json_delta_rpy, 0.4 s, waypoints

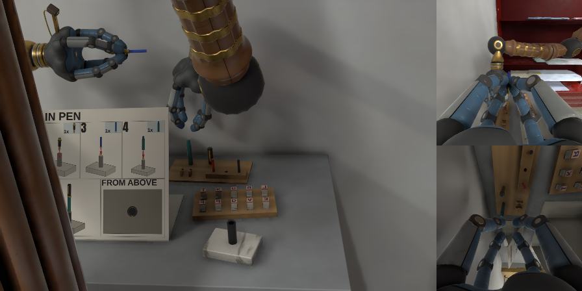R 719 -60 154, 0 26 -97, -77 62 16, 30, tips 0 -25 179, 25 0 179, 0 25 179, -25 0 179. L 642 74 366, 10 -100 0, -70 -7 71, 5, tips 0 12 179, 14 -1 179, 0 -13 179, -11 -1 179. Base. Camera -423 -435 674, 86 23 -45, 22 -97 -7

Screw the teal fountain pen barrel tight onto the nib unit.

{"right": {"position": {"x": 20.0, "y": 16.7, "z": -44.4}, "rotation": {"roll": -14.7, "pitch": -1.9, "yaw": 0.2}, "thumb": {"thumb_x": 0.0, "thumb_y": -0.3, "thumb_z": -0.7}, "index": {"index_x": 0.2, "index_y": 0.0, "index_z": -0.5}, "middle": {"middle_x": 0.0, "middle_y": -0.1, "middle_z": -0.6}, "ring": {"ring_x": 0.1, "ring_y": 0.0, "ring_z": 0.0}}, "left": {"position": {"x": 0.0, "y": 0.5, "z": 0.0}, "grip": 0.00, "thumb": {"thumb_x": 0.0, "thumb_y": -11.8, "thumb_z": -6.8}, "index": {"index_x": -17.1, "index_y": 1.1, "index_z": -10.0}, "middle": {"middle_x": 0.0, "middle_y": 15.9, "middle_z": -9.2}, "ring": {"ring_x": 16.8, "ring_y": 1.0, "ring_z": -10.0}}}
